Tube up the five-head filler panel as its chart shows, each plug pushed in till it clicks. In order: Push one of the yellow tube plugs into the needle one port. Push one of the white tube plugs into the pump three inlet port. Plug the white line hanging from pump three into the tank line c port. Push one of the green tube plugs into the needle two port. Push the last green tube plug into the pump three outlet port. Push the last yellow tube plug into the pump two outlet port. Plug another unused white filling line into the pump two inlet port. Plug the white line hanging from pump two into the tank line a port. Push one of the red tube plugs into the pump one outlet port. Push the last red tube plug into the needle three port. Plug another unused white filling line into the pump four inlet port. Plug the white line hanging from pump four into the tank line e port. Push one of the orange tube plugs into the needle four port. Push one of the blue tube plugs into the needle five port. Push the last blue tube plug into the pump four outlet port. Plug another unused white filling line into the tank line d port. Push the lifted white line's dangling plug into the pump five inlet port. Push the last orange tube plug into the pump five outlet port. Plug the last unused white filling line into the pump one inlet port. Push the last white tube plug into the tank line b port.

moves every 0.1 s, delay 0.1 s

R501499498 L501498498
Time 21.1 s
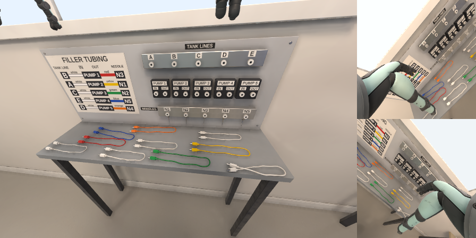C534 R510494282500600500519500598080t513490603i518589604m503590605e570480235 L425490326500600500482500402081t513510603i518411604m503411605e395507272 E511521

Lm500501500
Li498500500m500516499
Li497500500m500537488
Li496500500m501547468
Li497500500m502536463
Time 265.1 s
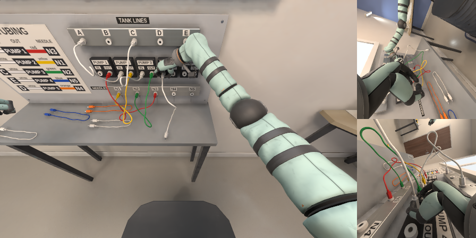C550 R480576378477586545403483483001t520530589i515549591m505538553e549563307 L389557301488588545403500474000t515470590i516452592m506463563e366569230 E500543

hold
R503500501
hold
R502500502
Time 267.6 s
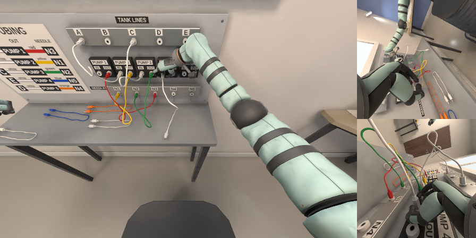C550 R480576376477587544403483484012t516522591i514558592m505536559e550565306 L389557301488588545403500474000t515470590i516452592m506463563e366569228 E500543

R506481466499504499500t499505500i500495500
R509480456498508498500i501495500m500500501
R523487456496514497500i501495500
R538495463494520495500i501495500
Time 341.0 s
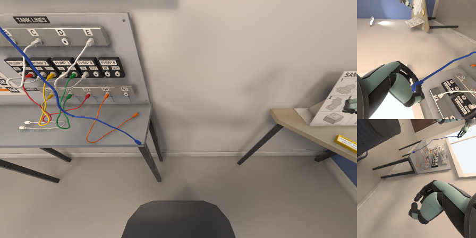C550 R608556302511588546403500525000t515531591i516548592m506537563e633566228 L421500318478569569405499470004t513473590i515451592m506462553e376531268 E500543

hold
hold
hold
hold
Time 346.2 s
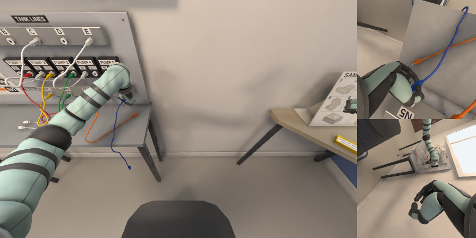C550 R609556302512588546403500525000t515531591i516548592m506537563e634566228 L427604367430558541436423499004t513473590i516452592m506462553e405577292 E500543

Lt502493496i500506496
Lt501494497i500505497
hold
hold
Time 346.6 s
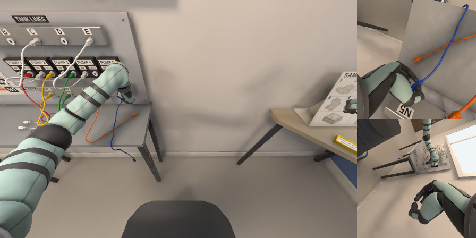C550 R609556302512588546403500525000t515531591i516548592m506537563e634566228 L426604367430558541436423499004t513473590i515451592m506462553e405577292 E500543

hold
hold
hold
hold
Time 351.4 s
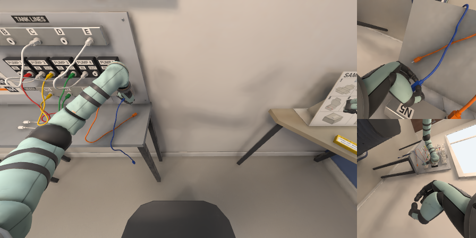C550 R609556302512588546403500525000t515531591i516548592m506537563e634566228 L426604367430558541436423499004t513473590i515451592m506462553e405577292 E500543

hold
hold
hold
hold
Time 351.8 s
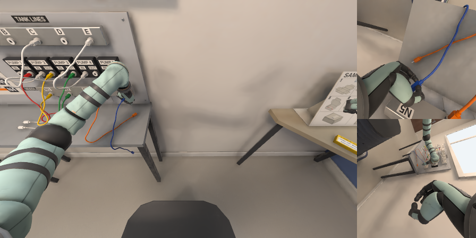C550 R609556302512588546403500525000t515531591i516548592m506537563e634566228 L426604367430558541436423499004t513473590i515451592m506462553e405577292 E500543

hold
hold
hold
hold
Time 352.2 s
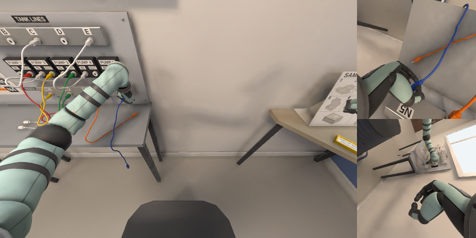C550 R609556302512588546403500525000t515531591i516548592m506537563e634566228 L426604367430558541436423499004t513473590i515451592m506462553e405577292 E500543

hold
hold
hold
hold
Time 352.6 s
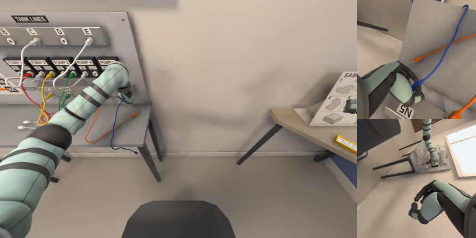C550 R609556302512588546403500525000t515531591i516548592m506537563e634566228 L426604367430558541436423499004t513473590i515451592m506462553e405577292 E500543

hold
hold
hold
hold
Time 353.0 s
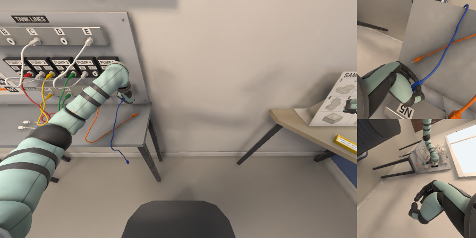C550 R609556302512588546403500525000t515531591i516548592m506537563e634566228 L426604367430558541436423499004t513473590i515451592m506462553e405577292 E500543

hold
hold
hold
hold
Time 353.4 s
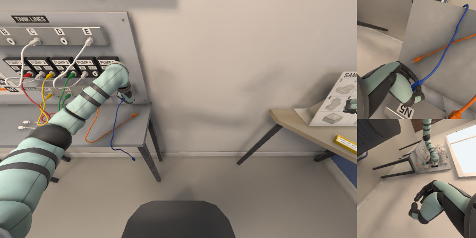C550 R609556302512588546403500525000t515531591i516548592m506537563e634566228 L426604367430558541436423499004t513473590i515451592m506462553e405577292 E500543

hold
hold
hold
hold
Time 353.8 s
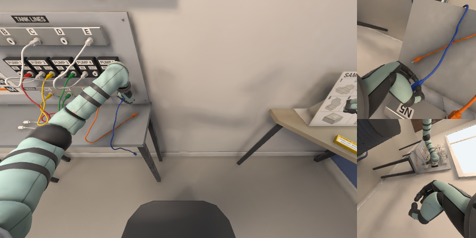C550 R609556302512588546403500525000t515531591i516548592m506537563e634566228 L426604367430558541436423499004t513473590i515451592m506462553e405577292 E500543

hold
hold
hold
hold
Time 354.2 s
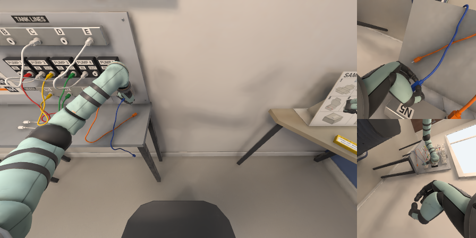C550 R609556302512588546403500525000t515531591i516548592m506537563e634566228 L426604367430558541436423499004t513473590i515451592m506462553e405577292 E500543

hold
hold
hold
hold
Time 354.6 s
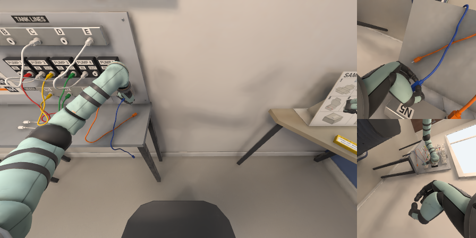C550 R609556302512588546403500525000t515531591i516548592m506537563e634566228 L426604367430558541436423499004t513473590i515451592m506462553e405577292 E500543

hold
hold
hold
hold
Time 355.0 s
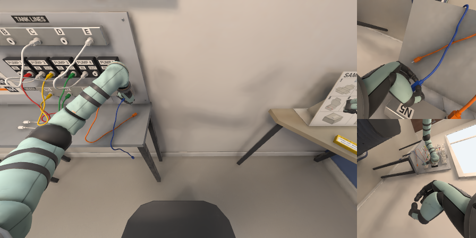C550 R609556302512588546403500525000t515531591i516548592m506537563e634566228 L426604367430558541436423499004t513473590i515451592m506462553e405577292 E500543

hold
hold
hold
hold
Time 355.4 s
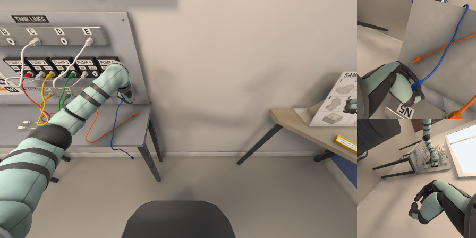C550 R609556302512588546403500525000t515531591i516548592m506537563e634566228 L426604367430558541436423499004t513473590i515451592m506462553e405577292 E500543

hold
hold
hold
hold
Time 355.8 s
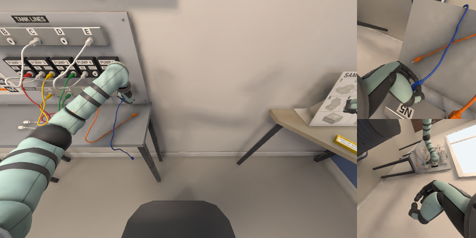C550 R609556302512588546403500525000t515531591i516548592m506537563e634566228 L426604367430558541436423499004t513473590i515451592m506462553e405577292 E500543

hold
hold
hold
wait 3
L502497488
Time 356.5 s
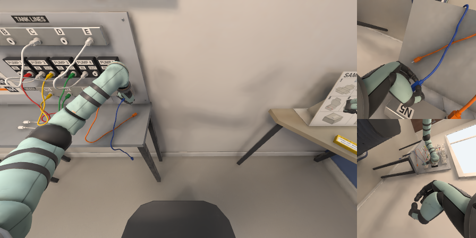C550 R609556302512588546403500525000t515531591i516548592m506537563e634566228 L426604367430558541436423499004t513473590i515451592m506462553e405577292 E500543

L504494476
L505488465500500499500t500494497i502507496
L506480457501501498500t500492497i502509495
L506470456502502495500t500491496
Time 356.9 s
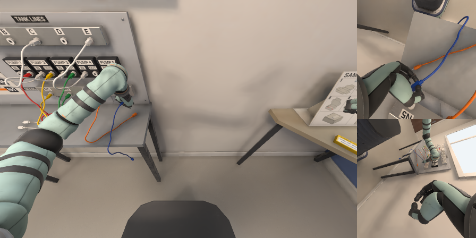C550 R609556302512588545403500525000t515531591i516548592m506537563e634566228 L429599354431558543435424498004t513473590i516451592m506462553e397577287 E500543

L505463458502502492500t501490496i501511494e475480487
L504457461503503491500t502489495i502512493e476477487
L503454465505503490500t502488494i503513492
L503451469506503488500
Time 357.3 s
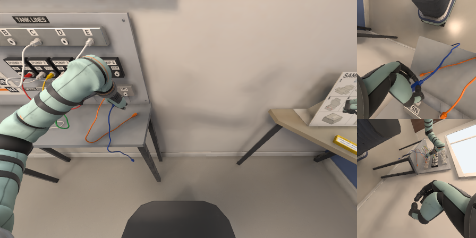C550 R609556302512588546403500525000t515531591i516548592m506537563e634566228 L432582337442563551425434497004t513473590i515451592m506462553e386567281 E500543

L502448474506504487500
L500445478507504487500e487477489
L500443482508503487500e490481491
L500443487509503487500e494481494
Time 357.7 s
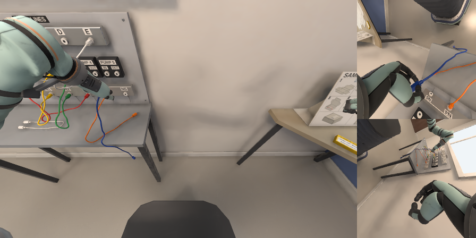C550 R609556302512588546403500525000t515531591i516548592m506537563e634566228 L434559328457567561414450495004t513473590i515451592m506462553e379556276 E500543

L499442491509503487500e496481496
L498442494509502487500e500481500
L498441496509502488500e502481503
L498442498509501490500e505479506
